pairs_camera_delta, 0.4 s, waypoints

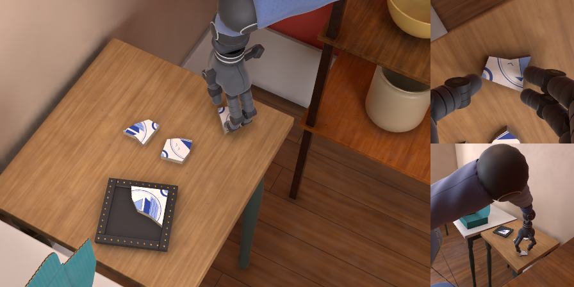R 23 -76 1553, -3 55 84, 54 71 -45, 47, tips 0 -36 176, 15 34 178, -15 34 178. Base. Camera 1311, 2 -54 -84

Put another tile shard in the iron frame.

position x=+0 y=+9 z=+8 rotation rx=+0.1 ry=+0.5 rz=+0.6 grip=-7 thumb thumb_x=+0 thumb_y=+3 thumb_z=-1 index index_x=+0 index_y=-3 index_z=+0 middle middle_x=+0 middle_y=-4 middle_z=-1 | base forward=+0 left=+0 turn_left=+0.0
